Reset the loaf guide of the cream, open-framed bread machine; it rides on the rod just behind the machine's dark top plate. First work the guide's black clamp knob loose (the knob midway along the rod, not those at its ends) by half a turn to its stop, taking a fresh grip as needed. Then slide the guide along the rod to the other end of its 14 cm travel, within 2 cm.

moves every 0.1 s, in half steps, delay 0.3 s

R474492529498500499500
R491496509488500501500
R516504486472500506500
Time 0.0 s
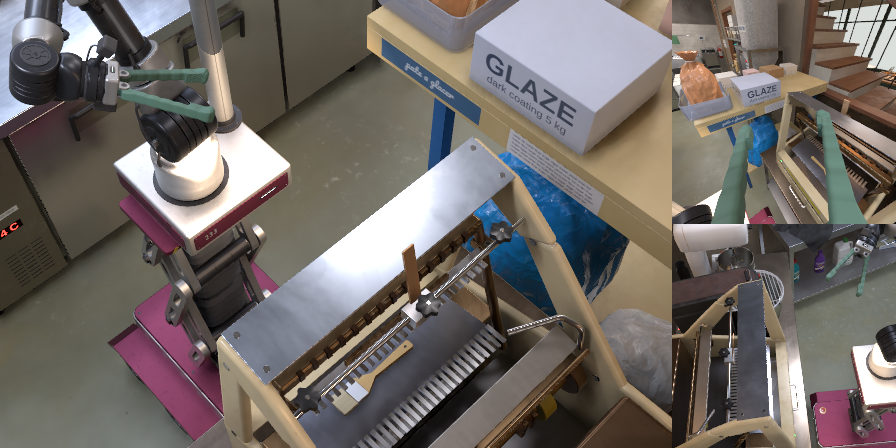C555 R441757498594533512520479404096e365744579

R535508471454498515500
R547510461441494520496
R553514453435492523500
R559514445435490528500
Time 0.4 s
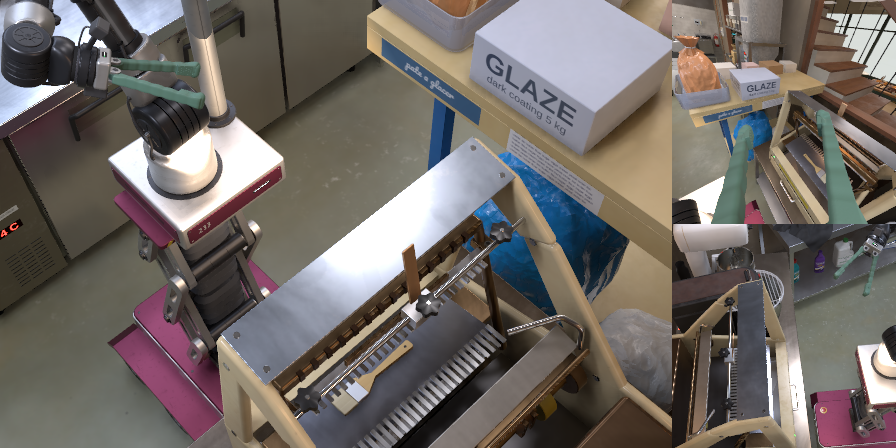C555 R438756501593537507521464409096e365744580

R569516438436486530500
R571516439437482531496
R558510451439480532500
R547504463440478535500
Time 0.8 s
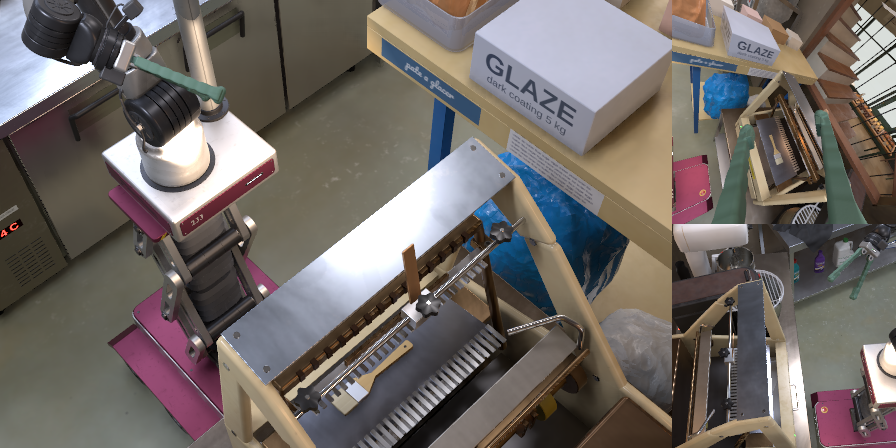C555 R446757495585553491537430438092e370741575

R548500466442474536500
R555500467444470535496
R563502464447468534500
R568500463449468535500
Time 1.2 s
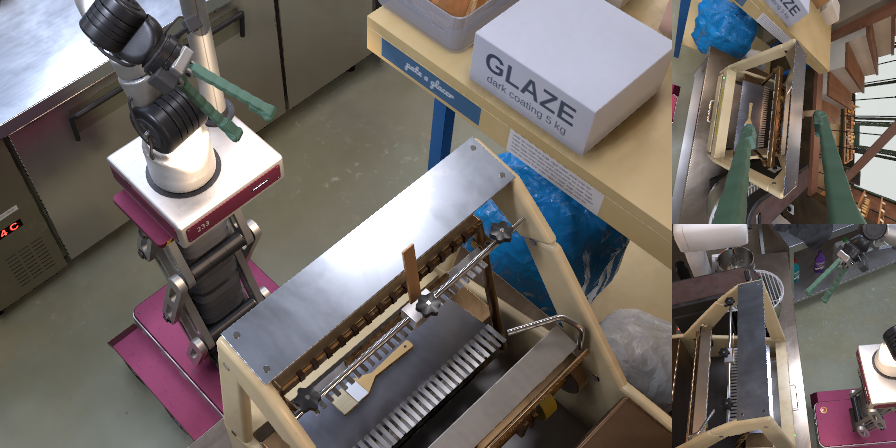C555 R462761483571567477564425481088e376738571

R567496469450466533500
R565496472453464532496
R576506460453464535500
R591520443456464538497
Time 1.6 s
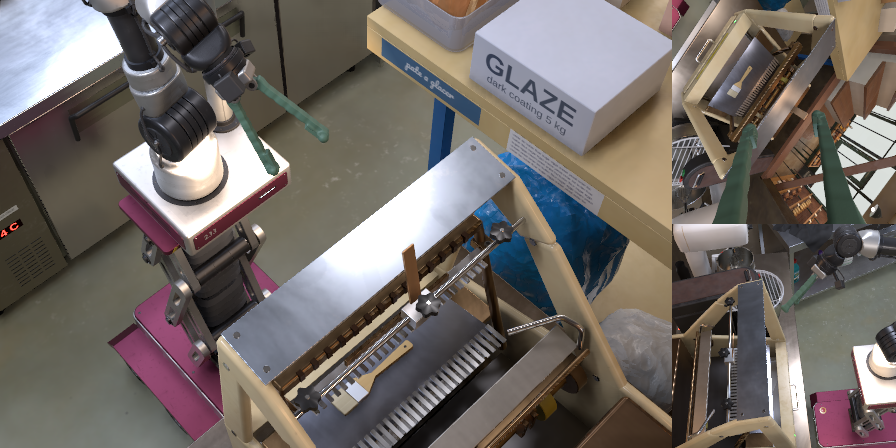C555 R480763470558574466581447525084e384735565

R594532438465468534500
R590546436474474529500
R571556444485484521500
R547560461495494511500
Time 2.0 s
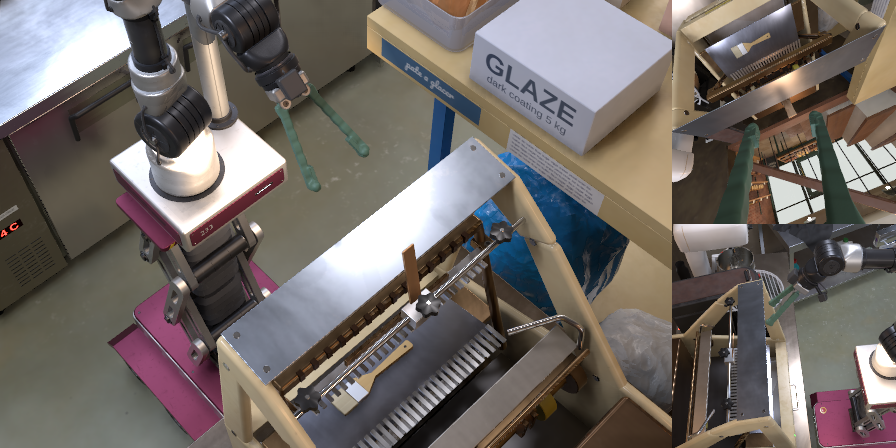C555 R497764461549575456579484560077e401733554

R521550481499498502500
R507540490501500498497
R507530490
R505516494502500501500
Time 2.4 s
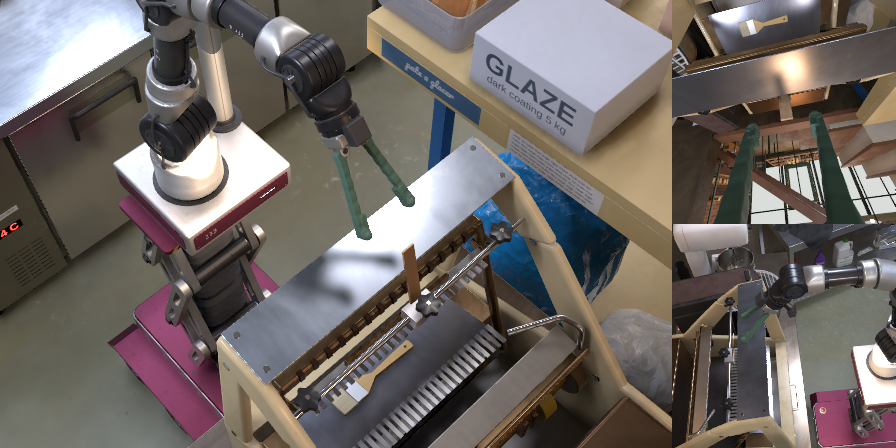C555 R513777448542578454573501568077e418735544

hold
hold
R495494506
hold
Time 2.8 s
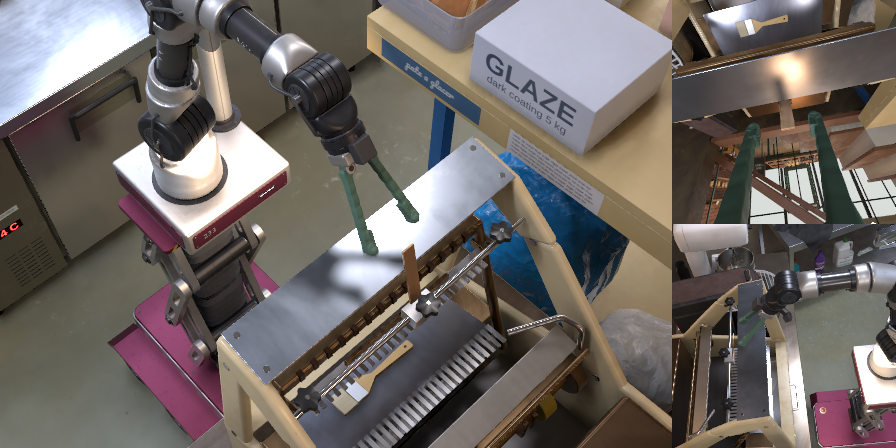C555 R515783446542579455573500568074e421735542

hold
hold
hold
hold
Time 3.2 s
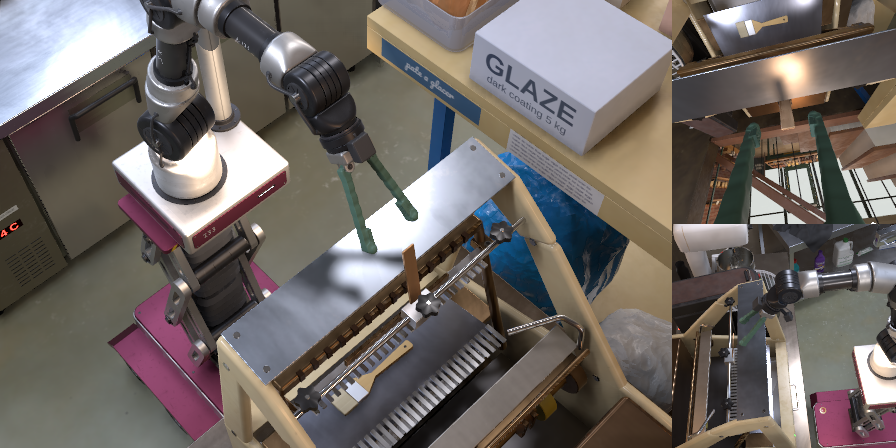C555 R514783446542579455573500568074e421735542

hold
R498498504
R496496507
hold
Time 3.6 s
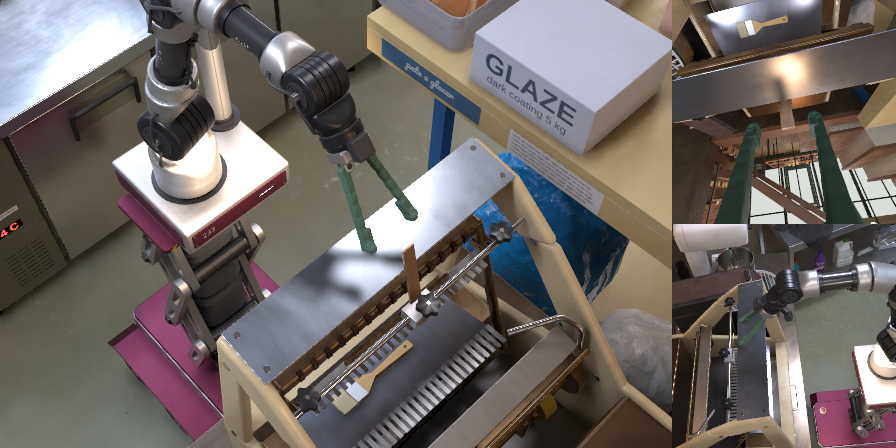C555 R514782446542579455573500568074e421735542

hold
hold
R507514495500502500500
R517532484503504499495
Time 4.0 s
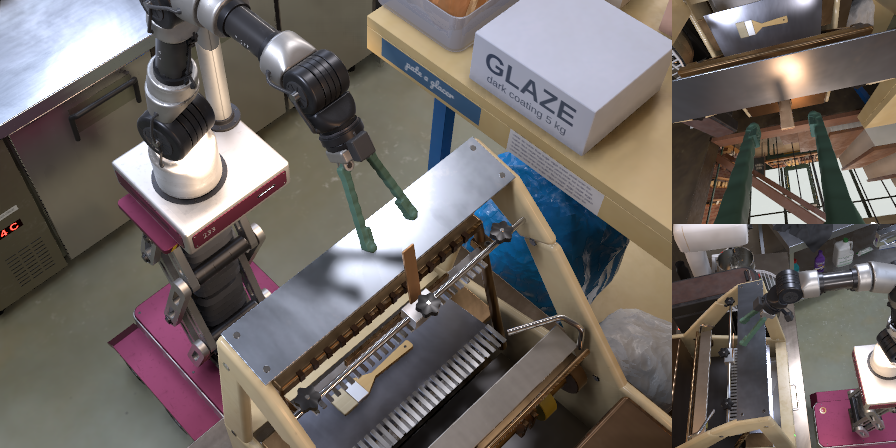C555 R514782447542579455573500568074e421735542

R530552472504504500500
R536562464504506500494
R531556469
R522540479503504499500
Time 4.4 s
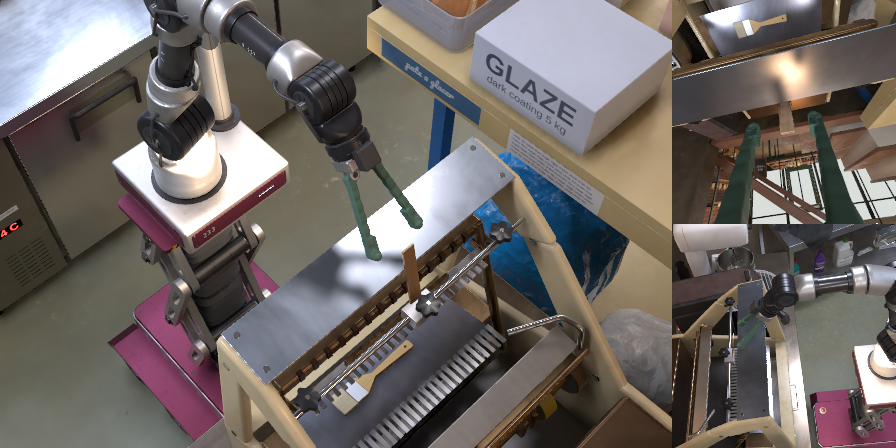C555 R517787444541579456574499567070e424736540

R508518493
hold
R498498504
hold
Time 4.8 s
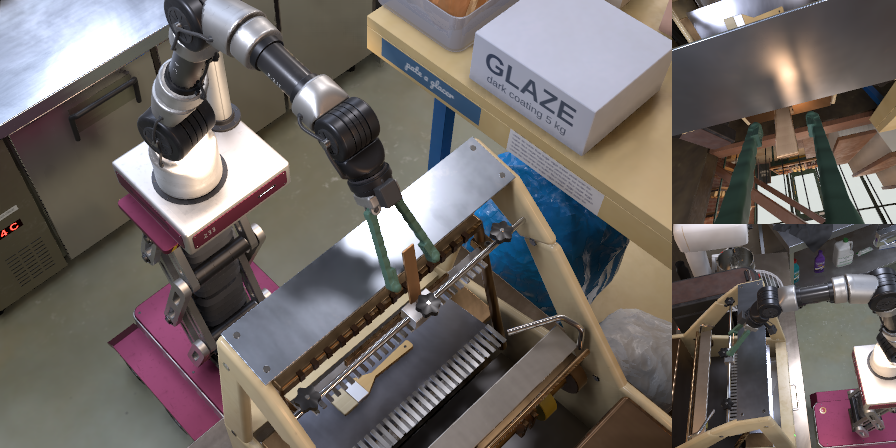C555 R524798437540581457576497564068e433740533

R499500502500500500495
R504514496502506496500
R513530488504512496491
R519542480508518493500
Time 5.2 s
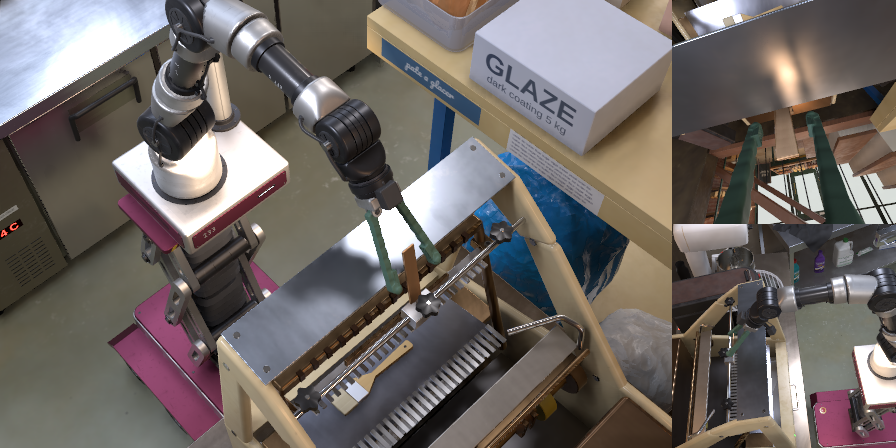C555 R524798437540581457576497564068e434740533

R522546478510522489500
R515536483511524488500
R506520492508524488496
R501510498507522490500
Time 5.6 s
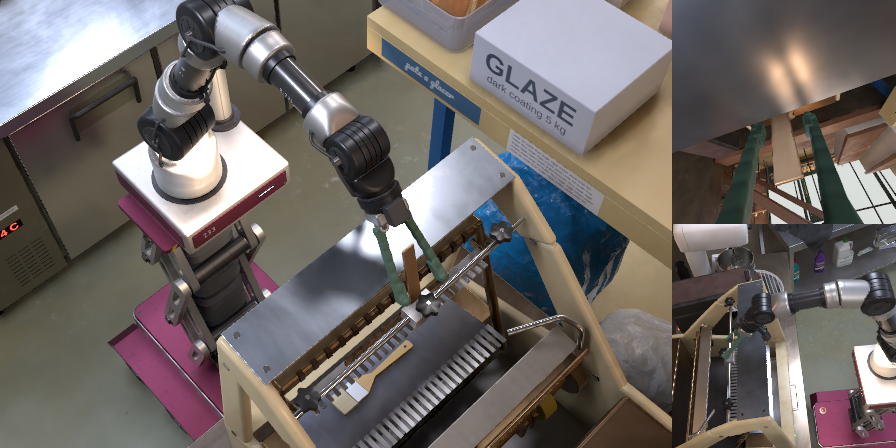C555 R528806433539581457582490556059e438742530

R500506500506518492500
R500504500506514492500
R498502499504512493500
R497500501502508496500
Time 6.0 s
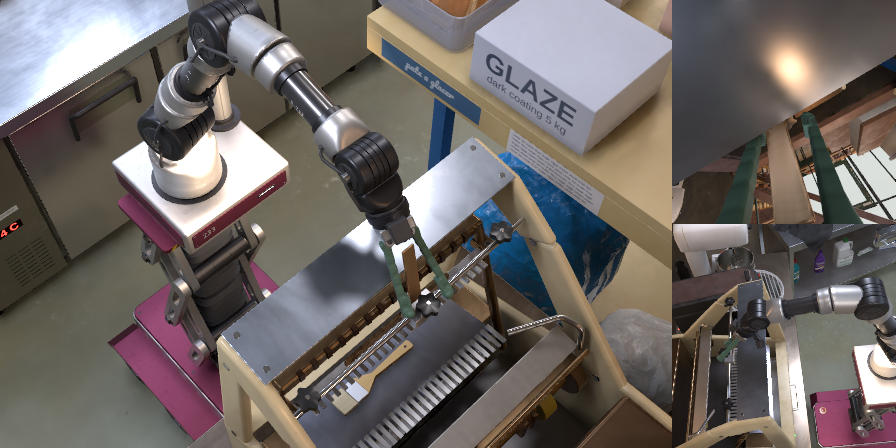C555 R530811431538582456589480540055e443745528

hold
hold
R496498503500500500478
hold
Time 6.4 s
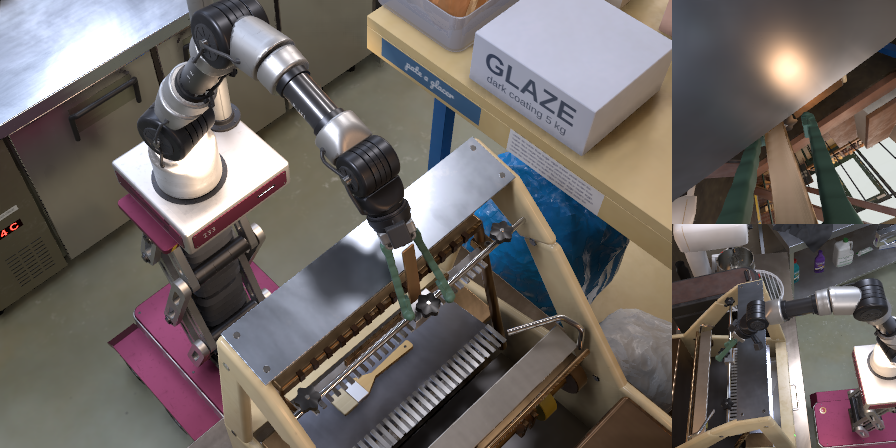C555 R530812430538581456591475533055e444745528

R497496505
hold
hold
R499496506498500499495
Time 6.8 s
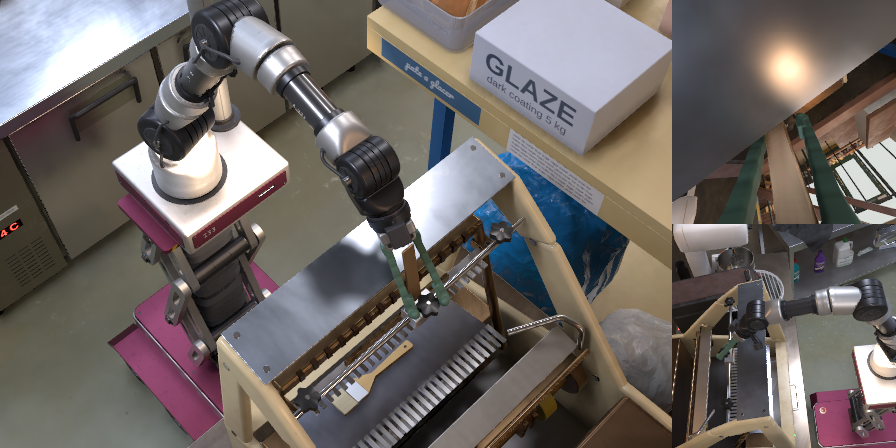C555 R530812430538581456591475533036e444746528

hold
hold
R499496506488470514500e533528465
R499496506474438529500
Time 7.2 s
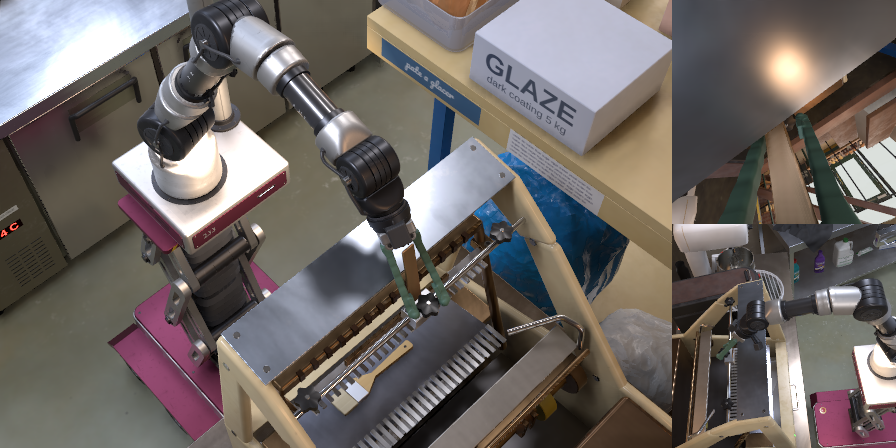C555 R530812430538581456591475533036e444745528

R501498507466422537500
R499498506464418540507
R499498506465422538500
R499498506469434531500
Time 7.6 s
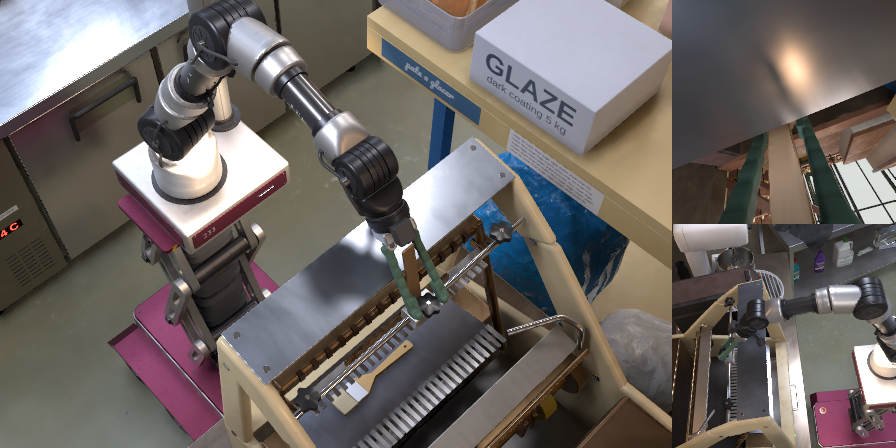C555 R530812430539581457580493560035e443745527

R497498505479458519500
R496496504489482508516
R496496503494494504500
hold
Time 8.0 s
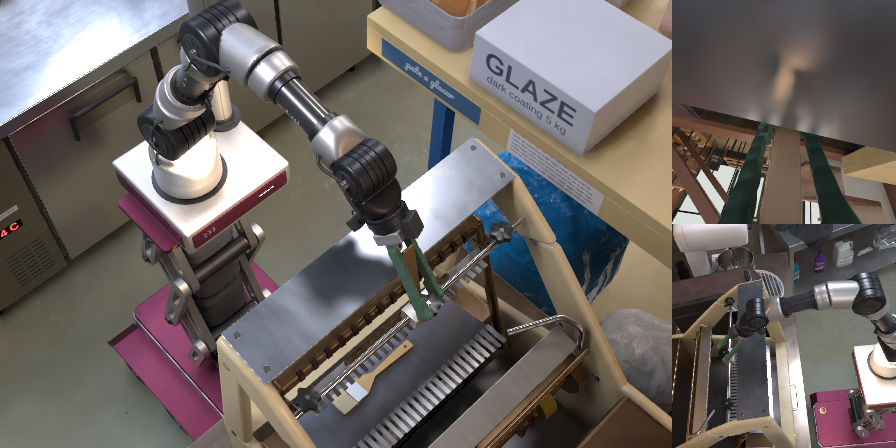C555 R531812431541582459537526589037e439745523

hold
R496500503503506499500
R496498503513530487500
R496498503525558472500
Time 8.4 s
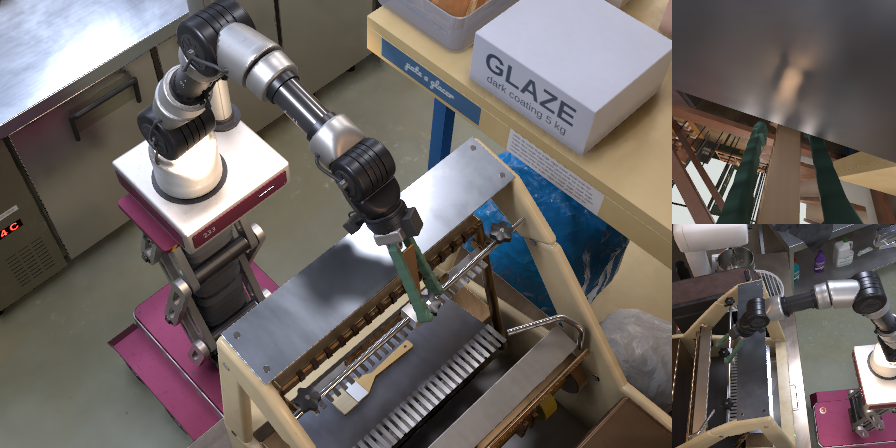C555 R531811431542581459532529590053e439745523

R495498502531576464500
R495498502536584460500
R496496503532578463500
R496496503527566469500
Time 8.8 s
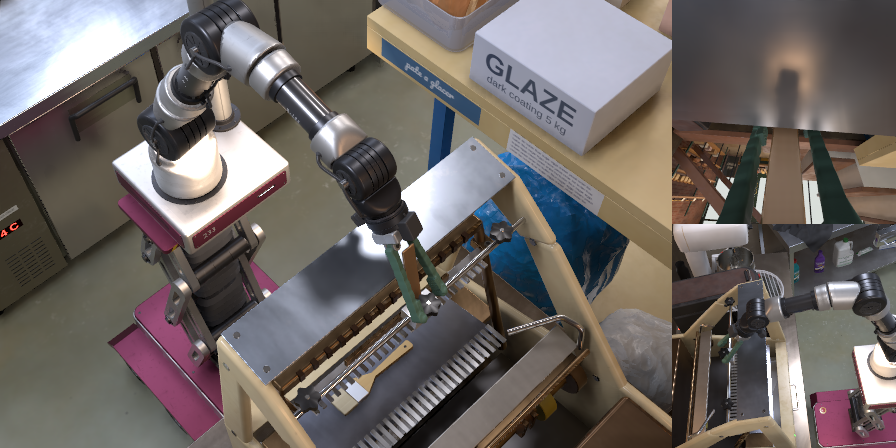C555 R530812430540581458561511579053e440745524

R496498503517542479500
R496498503506518492479
hold
hold
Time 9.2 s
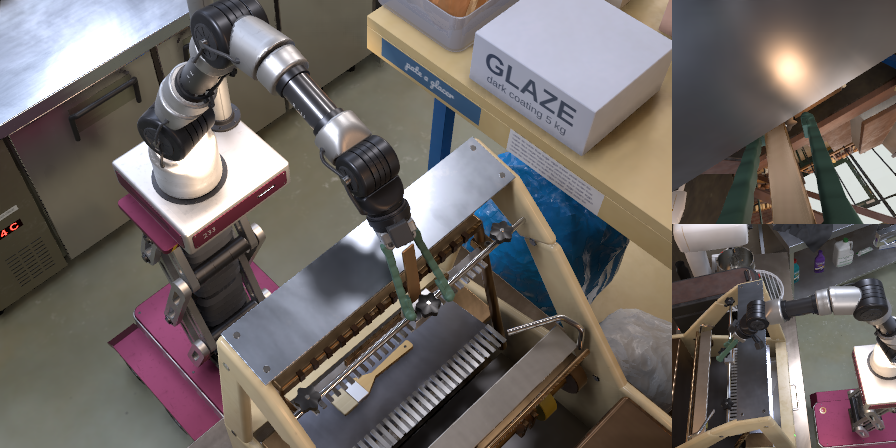C555 R530812430538581456590477536053e444745528

hold
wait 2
R500496504488470514500
R500496504474438529500
R502498505466420537500
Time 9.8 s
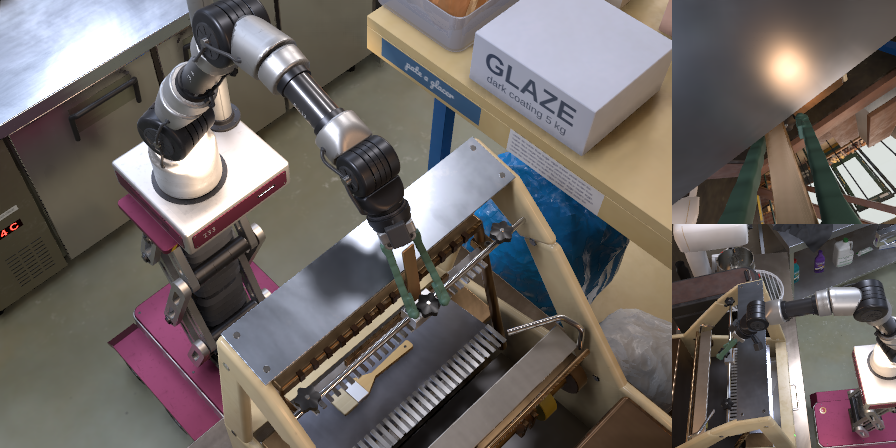C555 R530812430538581456591475532036e444746528

R502500505464416540500
R499498506466422537500
R499498506469434531500
R497498505478458521506
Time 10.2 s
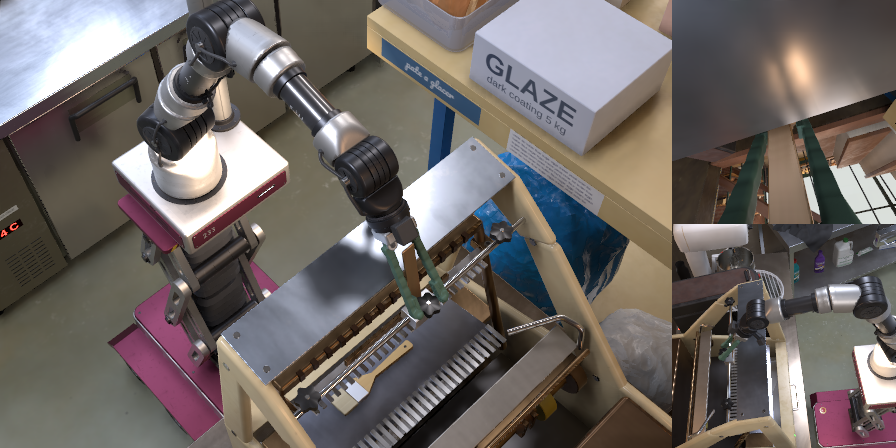C555 R530812430539581457575498566035e442745526

R498498504488480510516
R496498503
hold
hold
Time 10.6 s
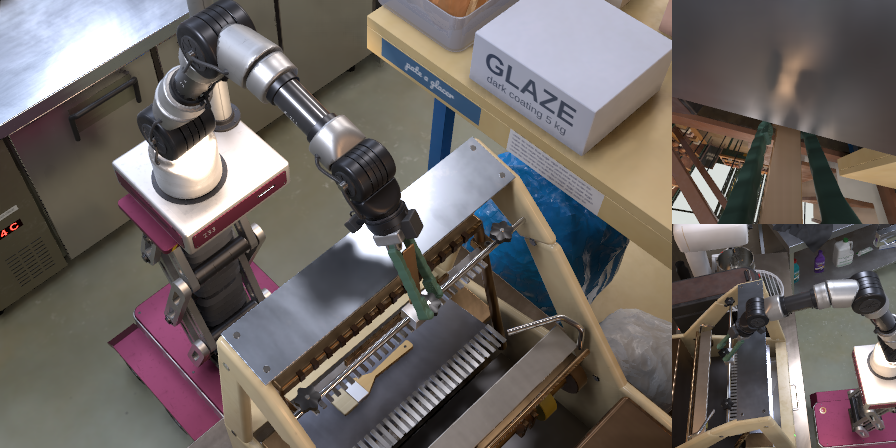C555 R531812431541582460535526590036e439745522

R496498503502506496500
R496498503513530487500
R496498503524558474500
R497498501531576464500
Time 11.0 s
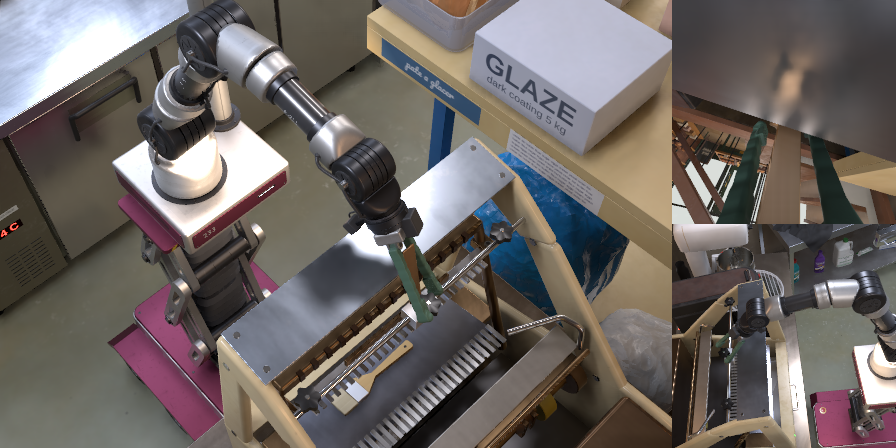C555 R530812431541581459532529590053e438745523

R496498503536584460500
R495498502532578463500
R495496502527566469500
R496496503516540481500
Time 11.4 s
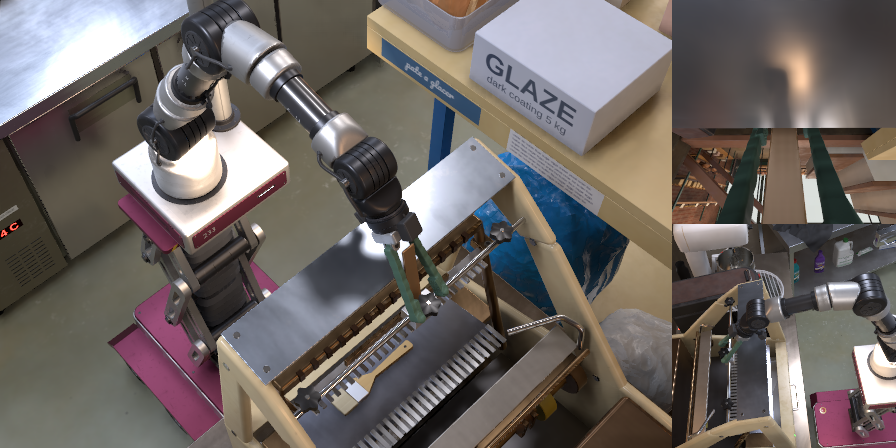C555 R530812430540581457567506574053e441745525

R498498504507518490480
R496498503502506496500
hold
hold
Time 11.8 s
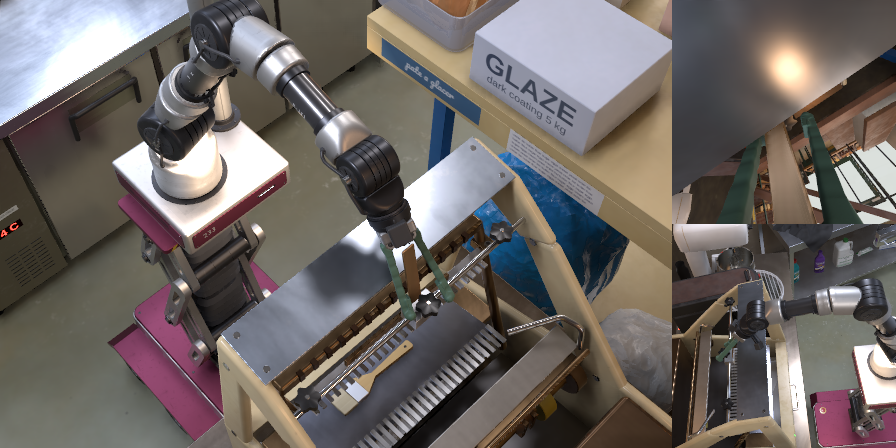C555 R530812430538581456591476534053e444745528

hold
R498496504500500500495
hold
hold
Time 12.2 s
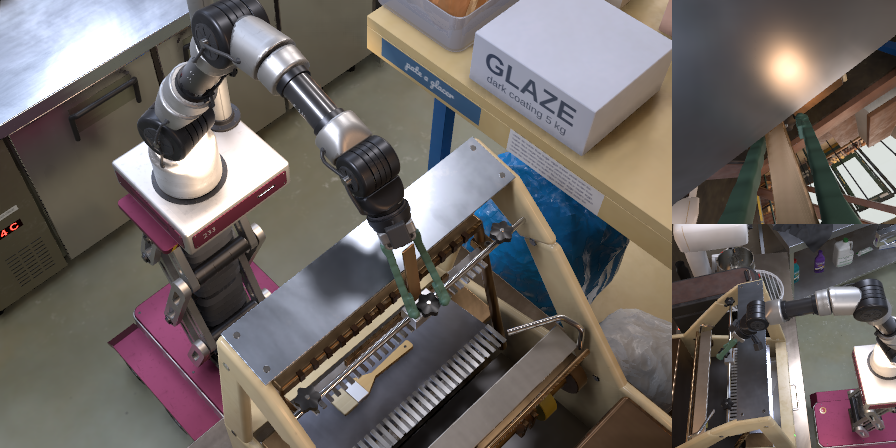C555 R530812430538581456591474531037e444745528

R498496504487472512500
R500496504476442526500
R500498504469426536500
R500500504465420538500
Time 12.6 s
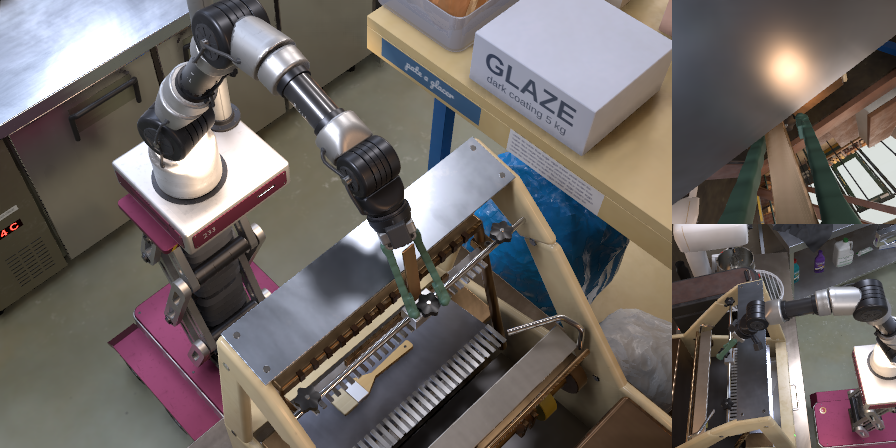C555 R530812430538581456591476534036e444746528

R498500504467426535500
R496498503472440529500
R496500503478456521500e530526463
R496500503484470514500
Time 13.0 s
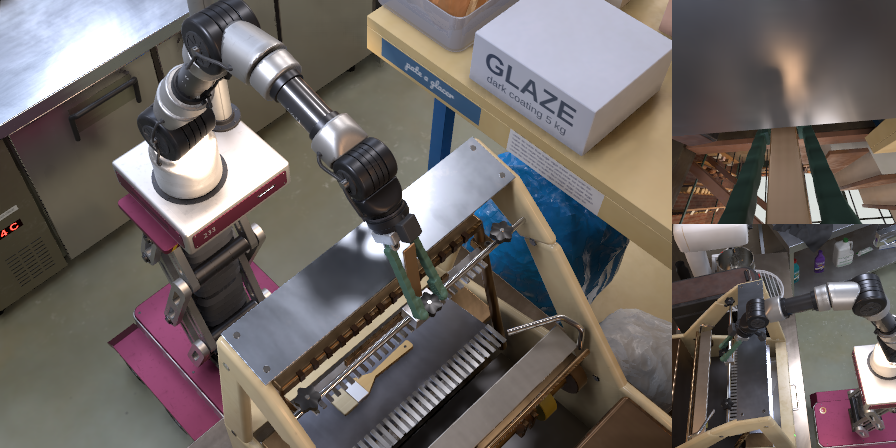C555 R531812431541581459560510579036e440745524

R498500504488482510500
R496502503492488507500
hold
R496502503497498501500
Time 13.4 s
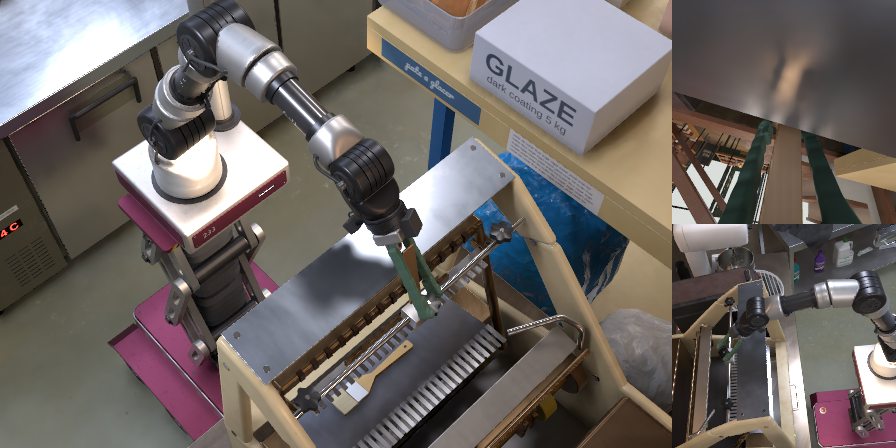C555 R531811431542581460532528591036e439745523

hold
hold
R496502503499500502514
hold
hold
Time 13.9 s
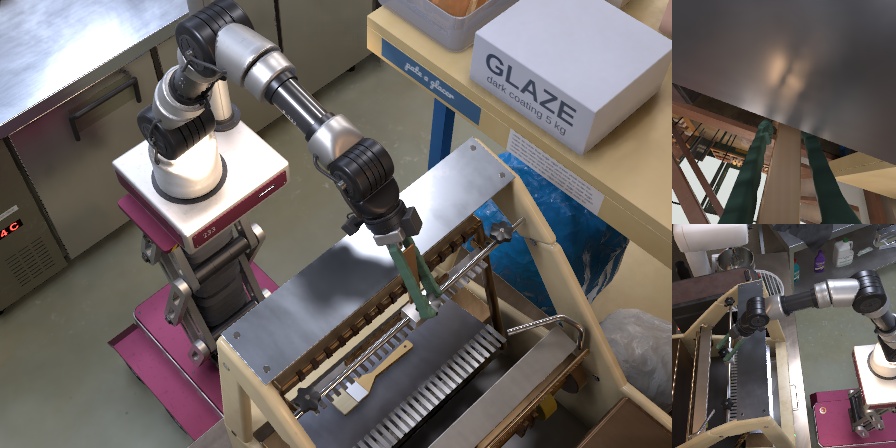C555 R531811431542581460528530591036e438745523

hold
R496498504502506496500
R496498504505520494500
R491486509511532488500
